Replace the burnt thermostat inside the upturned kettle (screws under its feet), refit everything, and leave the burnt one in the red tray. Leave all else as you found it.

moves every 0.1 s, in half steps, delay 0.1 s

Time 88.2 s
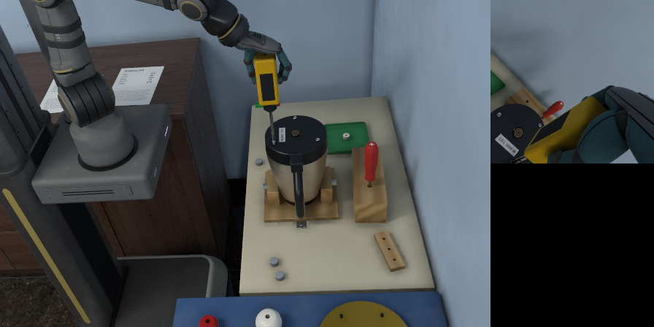C542 R489642471501600501600499494036t512512604i517560605m504561605e389588494

R503498492
R507498495
R508498501
R505498507
R500498510
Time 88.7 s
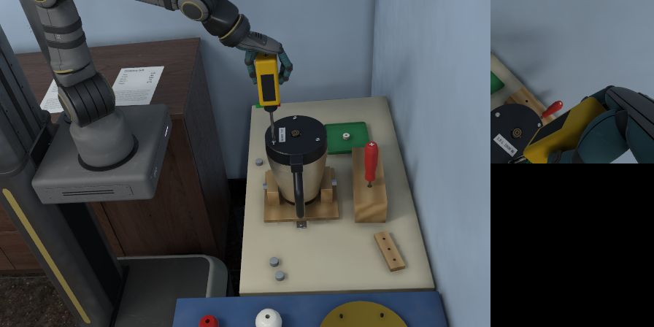C542 R489642471500600501600500494036t512512604i518560605m504561605e389588494

R495498503
R494498497
R497496491
R502496488
R507496493
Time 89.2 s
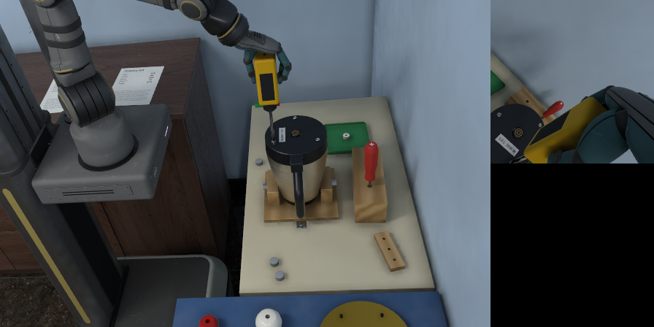C542 R489642471501600501600499494036t512512604i518560605m504561605e388588495

R508498499
R505498507
R500498510
R495498505
R492498499
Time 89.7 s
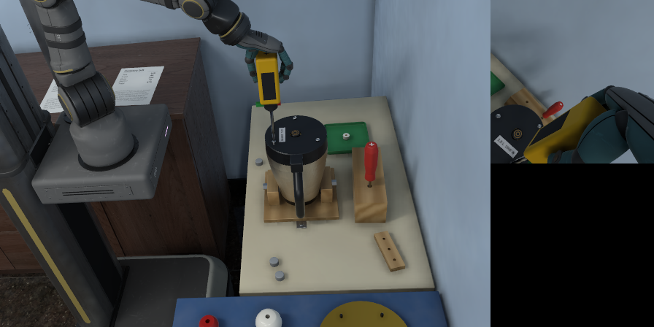C542 R489642471500600501600500494036t512512604i518560605m504561605e389588494

R495498491
R502496488
R507496493
R508494499
R503490505
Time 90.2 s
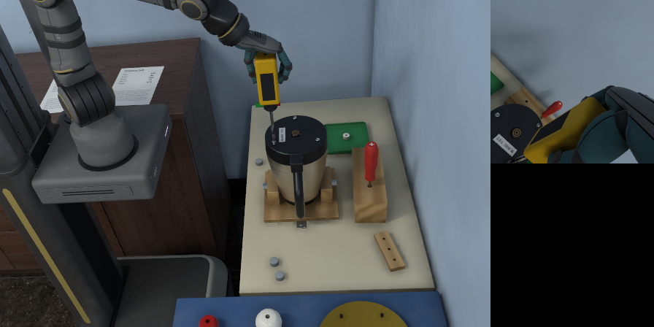C542 R489641470501600501600499494036t512512604i518560605m504561605e389588494

R499484504
R498476502
R500472502
R513476519
R527486541
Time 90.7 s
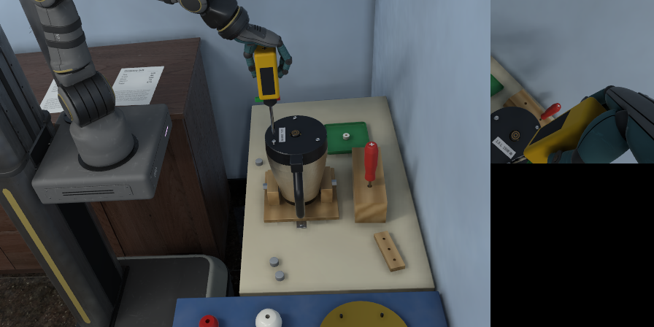C542 R489638471501600501600499494036t512512604i518560605m504561605e389588494

R543494567
R552500582502500498500
R554500587
R551504580503500496500
R536514559
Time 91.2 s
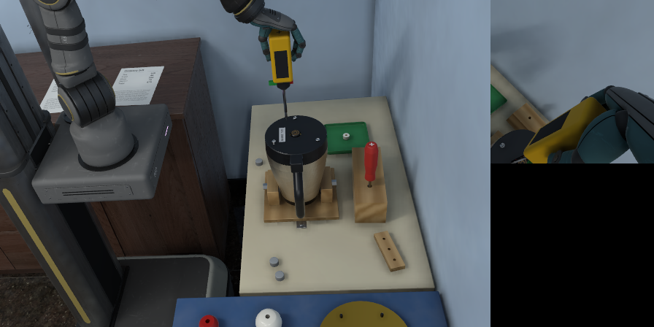C542 R498637485501600502600499494036t512512604i518560605m504561605e393588491

R520522534
R510518514
hold
R500502500
hold
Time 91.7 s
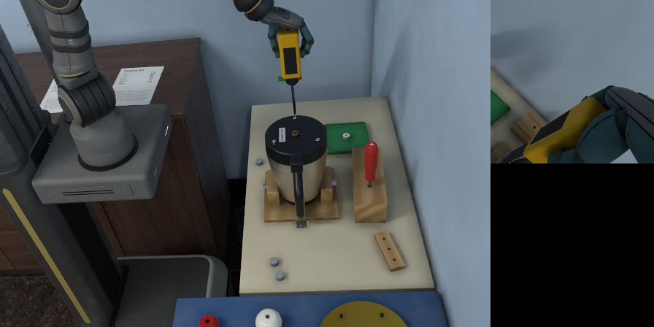C542 R502641491502600502600498494036t512512604i518560605m504561605e396589487

hold
R500498498
R501500496
hold
R501502494
R501506496
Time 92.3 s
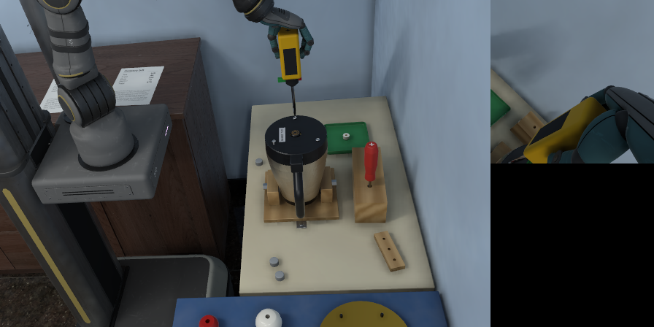C542 R502641491502600502600498494036t512512604i518560605m504561605e396589487

R501508496
R500508498
R500506498
hold
hold
